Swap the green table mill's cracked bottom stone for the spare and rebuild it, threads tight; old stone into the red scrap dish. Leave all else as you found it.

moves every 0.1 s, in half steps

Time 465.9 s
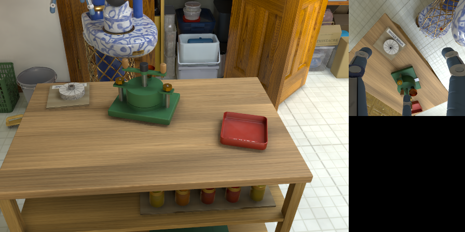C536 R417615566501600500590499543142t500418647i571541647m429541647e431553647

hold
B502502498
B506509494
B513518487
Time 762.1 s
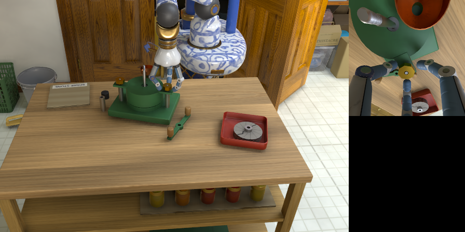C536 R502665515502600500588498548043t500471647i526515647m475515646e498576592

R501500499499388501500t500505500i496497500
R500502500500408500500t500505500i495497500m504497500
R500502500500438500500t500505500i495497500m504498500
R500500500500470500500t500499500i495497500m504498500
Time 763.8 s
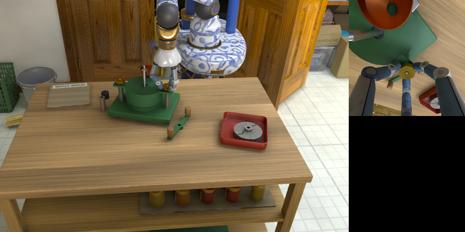C536 R502666514502600500600498492026t500478646i518511646m481510646e502574591

R501498501500620500500t500514494
R501496501500620500500
R501496501501622499500
R503496503501622499500e524490494
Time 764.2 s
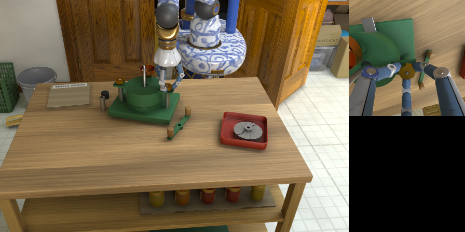C536 R502666514502600499556499417026t500478646i518511647m481510646e509571590

R503496503501620499500
R503496503501620499500
R503496500500620500500i483488490m518492491
R503496500500622500500
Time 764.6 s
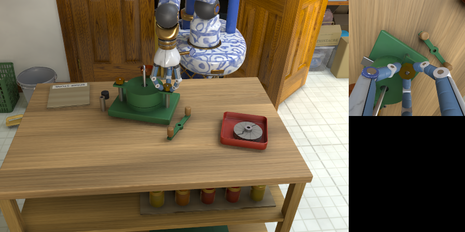C536 R502666514502600499471500404026t500479646i518511647m482510646e514569588

R503496500501620499500
R503496500501620499500
R503496500500622500500
R503496500500622500500e520496495
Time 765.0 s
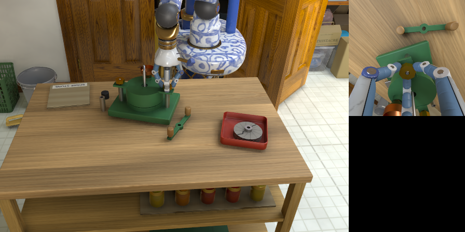C536 R502666515502600499407501462026t500479646i518511647m482511646e520568587

R503496500501620499500
R503496500501620499500
R503496500501620499500
R500496500501620499500
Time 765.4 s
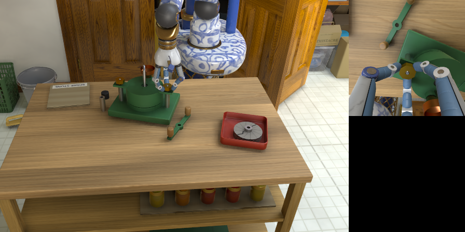C536 R502666514502600500412502548026t500479646i519511647m482511646e525568585

R500496500500612500500t500508497i488493495m511495496
R501496501501592501500t500501499i498499499m502499499
R501496501501564499500t500499500i500501500m499500500
R500496500501532499500t500499500i501501500m498501500
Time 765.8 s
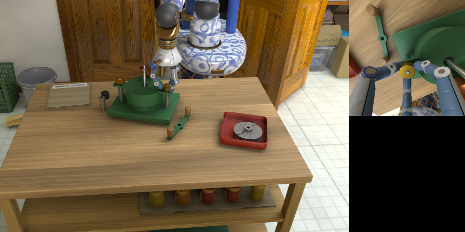C536 R502666514502600499455502589030t500477647i521512647m481511646e529568584

Rt500498500m498501500
Rt500498500i501501500m498501500
Rt500493500i506503499m494503500
Rt500494500i505503499
R500500500500492500500
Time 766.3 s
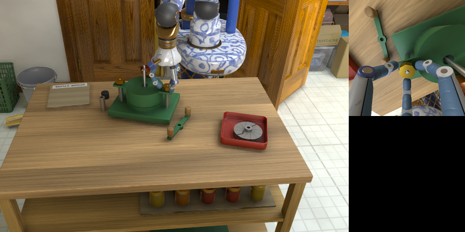C536 R502665514502600500456501590040t500471647i525514647m476514646e529568583

R500500500499462501500
R500500500499428501500
R500500500499402501500m499500500e476498509
R500500500499386501500
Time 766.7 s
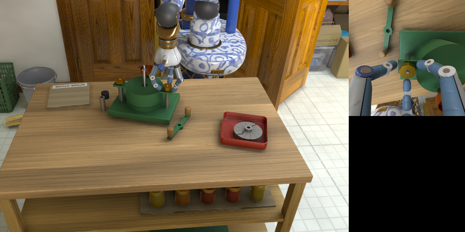C536 R502666514501600499420502560044t500470647i526515646m474515646e526567585

R499500501500382500500
R500500500500380500500
R500500500497380500500
R499500501497378500500
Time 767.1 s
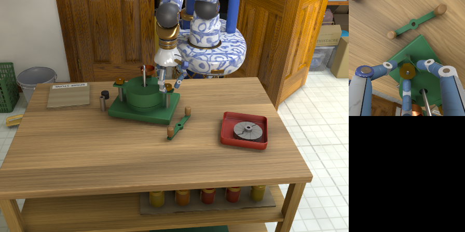C536 R502666514502600499403501476044t500470647i526515646m474515646e521567586

R499500501500380500500
R500500500500380500500e470506509
R500500500499380501500
R500498500499378501500
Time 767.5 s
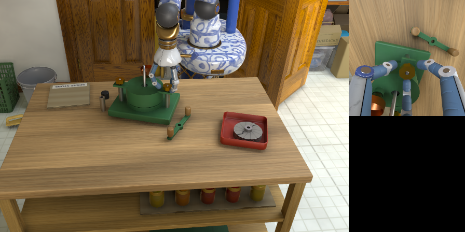C536 R502666515502600499458500409044t500470647i526515646m474515646e516568588

R500500500500380500500
R500500500500380500500
R500500500500380500500e467510508
R500500500499380501500
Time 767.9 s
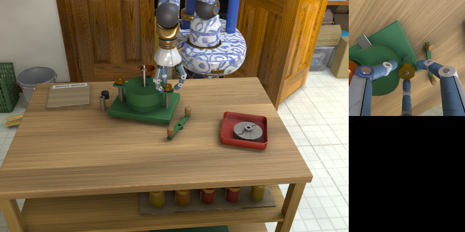C536 R502665515502600500544499410044t500470647i526515646m474515646e510570589

R500502500499378501500
R500500500500380500500
R500500500500380500500
R500500500500382500500e464518508
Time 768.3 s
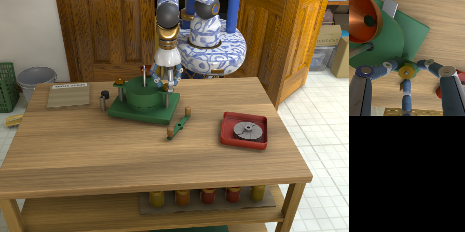C536 R502666514502600500598498478044t500470647i526515646m474515646e504572591

R501500501500380500500
R500500500499380501500t500503500i497498500m503499500
R500502500499380501500t500505500i496497500m504498500
R500500500500384500500t500505500m504498500
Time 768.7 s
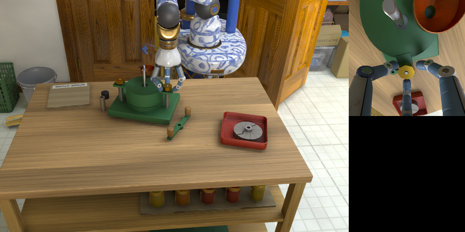C536 R502666515501600499578499562040t500472647i525514647m476514646e497576592

R500500500500404500500t500505500i496498500m504498500
R500500500500430500500t500505500i496498500m504498500
R500500500500462500500t500502500i496498500m504498500
Rt500500499i496498500m504497500
